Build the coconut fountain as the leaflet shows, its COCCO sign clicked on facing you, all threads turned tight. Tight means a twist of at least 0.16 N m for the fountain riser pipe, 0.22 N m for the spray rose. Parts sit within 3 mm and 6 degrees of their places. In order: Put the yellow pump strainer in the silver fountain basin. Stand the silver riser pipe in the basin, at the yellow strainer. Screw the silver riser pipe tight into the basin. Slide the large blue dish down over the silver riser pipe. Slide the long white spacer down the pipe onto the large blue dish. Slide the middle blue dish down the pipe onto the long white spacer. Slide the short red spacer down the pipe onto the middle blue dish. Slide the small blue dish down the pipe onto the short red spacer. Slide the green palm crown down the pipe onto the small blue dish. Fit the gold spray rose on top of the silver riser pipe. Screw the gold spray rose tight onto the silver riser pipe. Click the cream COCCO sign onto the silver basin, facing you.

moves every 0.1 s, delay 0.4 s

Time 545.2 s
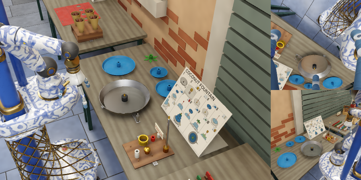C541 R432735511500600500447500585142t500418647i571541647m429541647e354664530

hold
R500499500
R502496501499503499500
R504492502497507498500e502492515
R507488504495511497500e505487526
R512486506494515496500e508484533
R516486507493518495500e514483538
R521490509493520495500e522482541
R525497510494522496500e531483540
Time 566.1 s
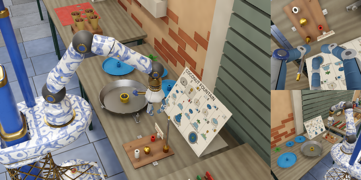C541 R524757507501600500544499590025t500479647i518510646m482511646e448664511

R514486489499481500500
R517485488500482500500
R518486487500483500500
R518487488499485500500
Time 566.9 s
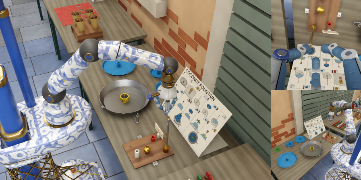C541 R537746498500600500495500600025t500479647i518510646m482511646e457671505

hold
R500510501
R500520501
R500525501
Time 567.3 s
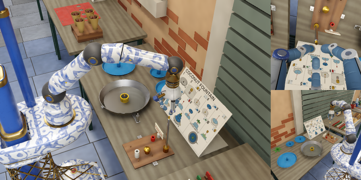C541 R539745497500600500488500599025t500479647i518510646m482511646e459673504

R500526501
R500526501
R500525500
R500520500
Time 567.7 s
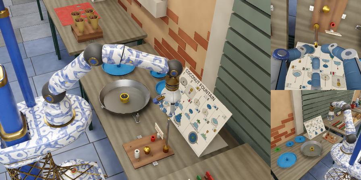C541 R539752497500600500488500599025t500479647i518510646m482511646e460674504

R500515500
R500508500
hold
hold
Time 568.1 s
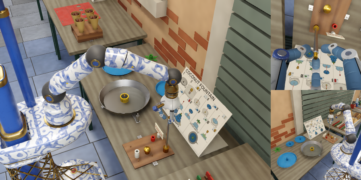C541 R539762497500600500489500599025t500479647i518510646m482511646e462676503

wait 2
Rt500505500i496498500m504498500
hold
Rt500505500i496498500m504497500
Rt500505500i496498500m504497500
Rt500505500i496498500m504497500
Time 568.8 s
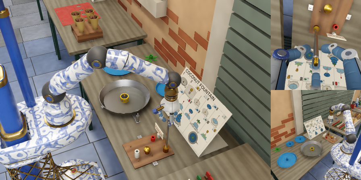C541 R539765497500600500489500599025t500479647i518510646m482511646e462676503

Rt500505500i496498500m504498500
Rt500505500i496498500m505498500
Rt500501499i499500499m502499499
Rt500506496i492495495m509495494
